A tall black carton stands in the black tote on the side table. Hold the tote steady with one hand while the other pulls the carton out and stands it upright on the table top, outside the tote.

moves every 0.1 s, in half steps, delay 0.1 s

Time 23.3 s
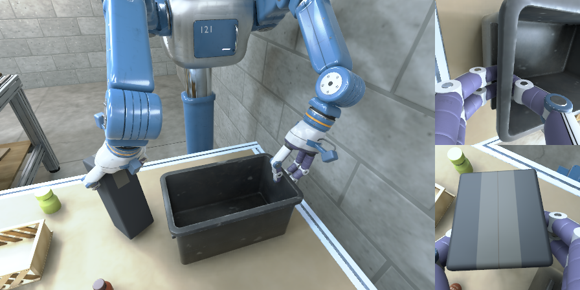C536 R445589346457582537564500576064t500454645i512535646m488535646e452503400 L539597353462591487413459471001t500505644i512487646m488487645e548502435

hold
hold
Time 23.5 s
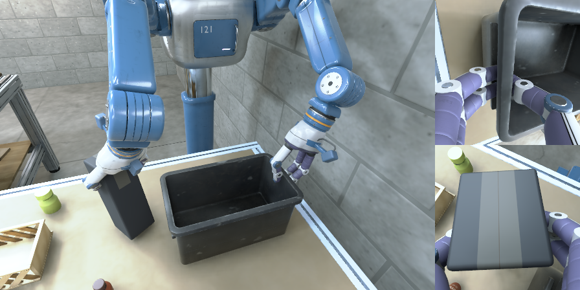C536 R446589346456582537564500577064t500454645i512536646m488536646e452505400 L539597353462591487413459471001t500505644i512487646m488487645e548502435

hold
R488514523507502502500
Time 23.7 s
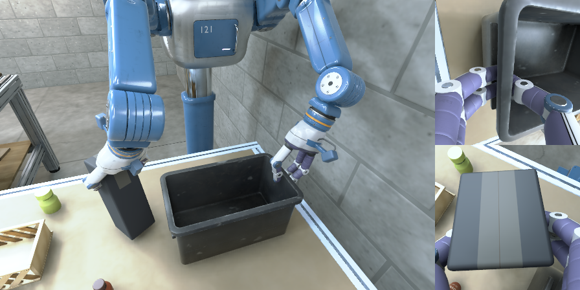C536 R446589346456582537564500577064t500454645i512536646m488536646e452505400 L539597353462591487413459471001t500505644i512487646m488487645e548502435

R489516522
R492516522508500504500
